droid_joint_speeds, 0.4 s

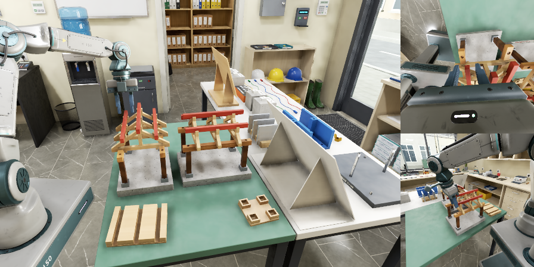R joints 70 -35 122 89 18 81 -55, 245 445 228, 7 -24 -97, 97 26 0, 38. Torso joints 524. Base. Camera 606 -452 637, -6 87 -49, 100 7 0

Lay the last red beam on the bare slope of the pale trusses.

[0.00, 0.02, -0.02, -0.04, -0.02, 0.05, 0.00, 0.66, 0.000, 0.000, 0.000, 0.000]
